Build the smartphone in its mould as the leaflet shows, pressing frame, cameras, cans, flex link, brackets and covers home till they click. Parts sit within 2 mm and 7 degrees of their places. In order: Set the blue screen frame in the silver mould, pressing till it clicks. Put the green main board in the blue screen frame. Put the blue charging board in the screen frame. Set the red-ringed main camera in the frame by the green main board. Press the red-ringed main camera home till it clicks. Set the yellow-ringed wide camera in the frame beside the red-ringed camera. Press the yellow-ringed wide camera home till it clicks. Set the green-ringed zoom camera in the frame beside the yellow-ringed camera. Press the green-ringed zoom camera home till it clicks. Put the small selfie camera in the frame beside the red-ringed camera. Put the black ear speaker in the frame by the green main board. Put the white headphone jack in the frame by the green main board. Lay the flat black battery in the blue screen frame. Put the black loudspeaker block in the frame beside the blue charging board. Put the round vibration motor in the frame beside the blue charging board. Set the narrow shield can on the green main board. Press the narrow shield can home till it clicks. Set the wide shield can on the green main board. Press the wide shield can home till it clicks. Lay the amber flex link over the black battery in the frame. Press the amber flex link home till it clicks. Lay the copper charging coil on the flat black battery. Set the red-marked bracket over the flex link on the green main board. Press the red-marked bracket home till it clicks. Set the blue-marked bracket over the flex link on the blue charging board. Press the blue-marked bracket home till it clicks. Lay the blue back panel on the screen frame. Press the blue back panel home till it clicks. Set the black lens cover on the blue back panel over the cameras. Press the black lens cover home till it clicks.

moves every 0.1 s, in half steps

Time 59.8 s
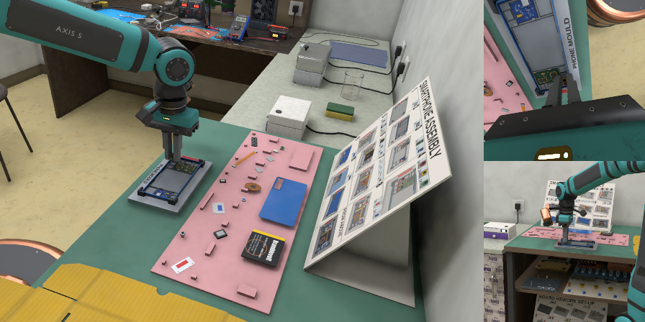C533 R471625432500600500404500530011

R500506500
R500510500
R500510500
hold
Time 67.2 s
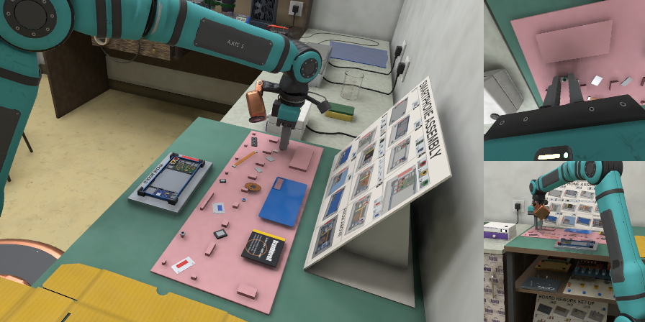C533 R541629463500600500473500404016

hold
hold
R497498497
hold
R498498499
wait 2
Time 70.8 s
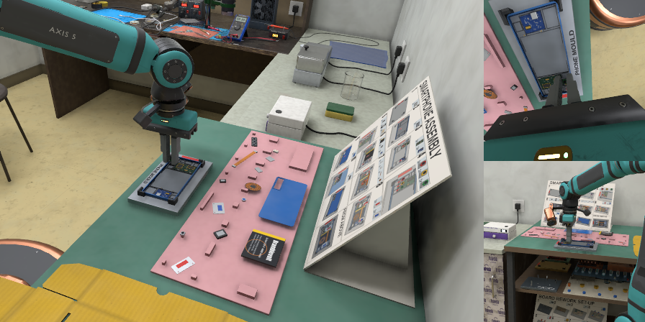C533 R470624428500600500404500527010

hold
hold
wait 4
R498502499
R498506499
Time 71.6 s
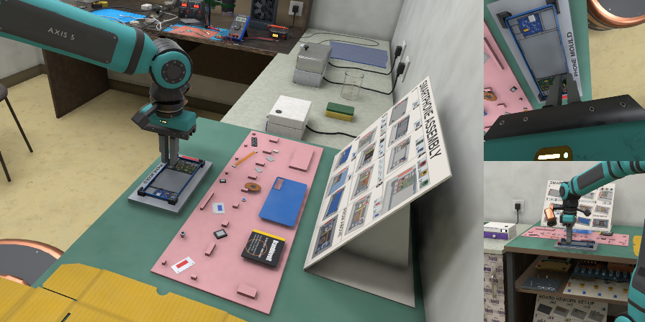C533 R470625428500600500404500529010

R498512499
R498512499
hold
hold
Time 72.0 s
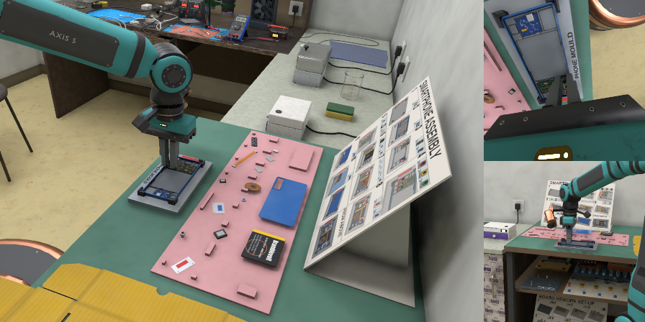C533 R470627428500600500404500529010

hold
hold
hold
R499498502
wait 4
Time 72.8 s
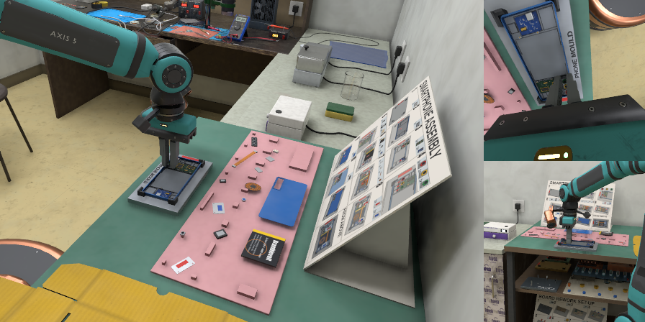C533 R470627428500600500404500529010

R498498499501500498504
hold
R498496499
R497492497
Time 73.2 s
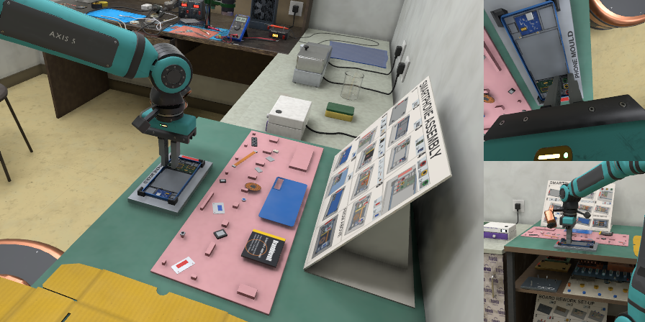C533 R470627428500600500404500529014

R498490499
R497488500
R497490500
hold
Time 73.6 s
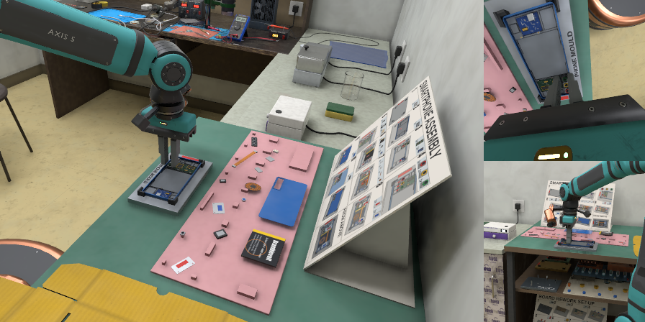C533 R470625428500600500404500529014

hold
R498496499
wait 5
R499498502500500500486
R502500504
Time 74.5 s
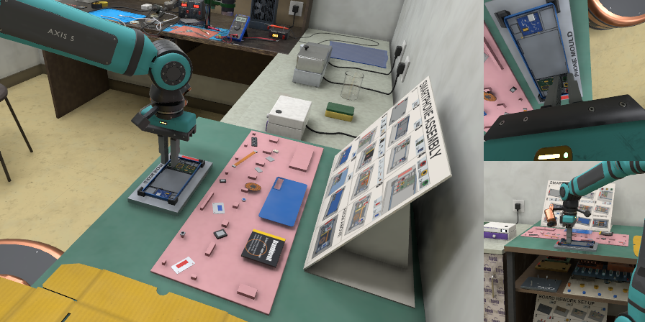C533 R470625428500600500404500529004

R502506504
R500512503
R497516500
R497514500
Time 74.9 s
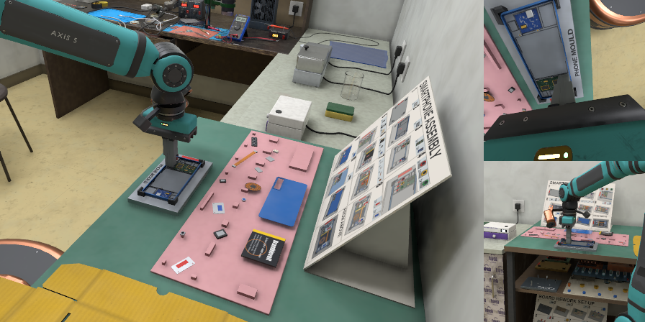C533 R470626429500600500404500529000

R498512499
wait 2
R497502500
R497492497
R501484490499492502500
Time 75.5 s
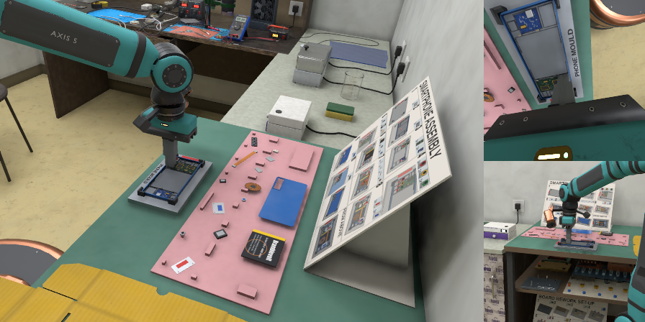C533 R470626429500600500404500529000

R505478476500482500500
R512478449500460500500
R518482423500438500530
R524488399500418500500
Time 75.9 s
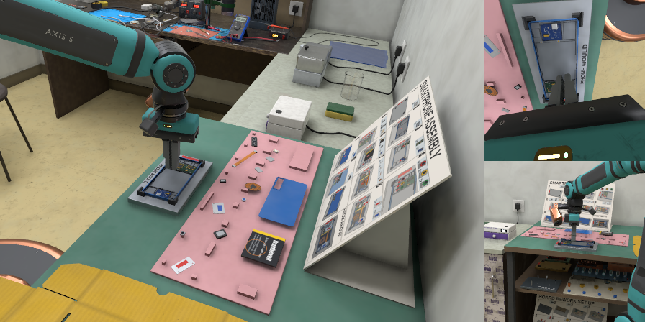C533 R472624421500600500400500507015

R528492382498406499500
R530494373498400499500
R531496369498396499500
R533496370498396499500
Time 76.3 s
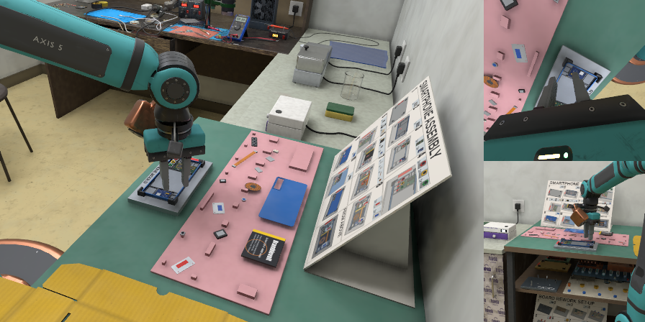C533 R477623404500600501408500461030

R533496370498396499500
R532496374497400500500
R528496382497406500500
R523496403497422500500
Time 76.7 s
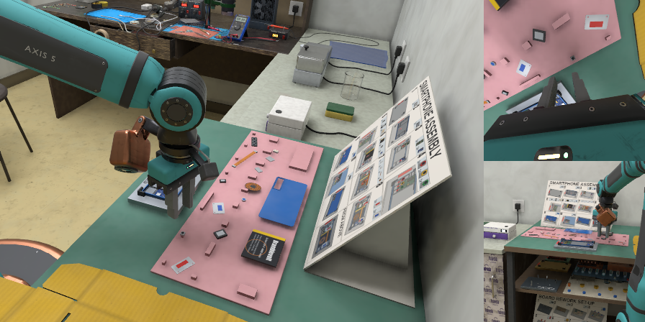C533 R482623385500600501442501419030

R517496428497442500500
R510496458498466499500
hold
R501498493
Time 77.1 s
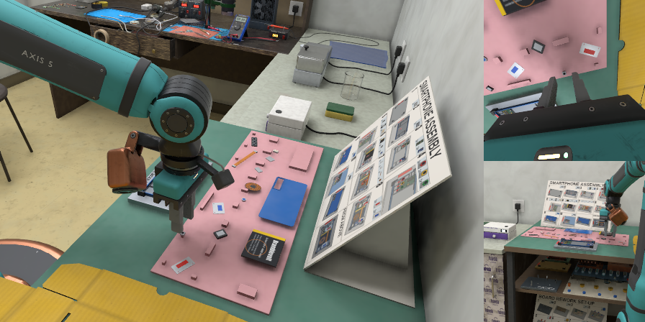C533 R485622376500600501465501407030

hold
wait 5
R499500502
hold
hold
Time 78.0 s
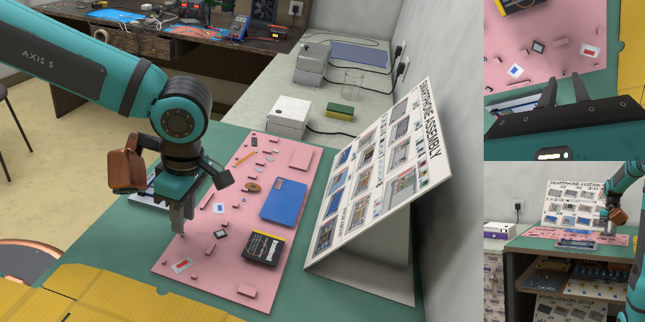C533 R485623376500600500465500407030

hold
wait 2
R497506500500498500483
R497514500
R497526500500496500500
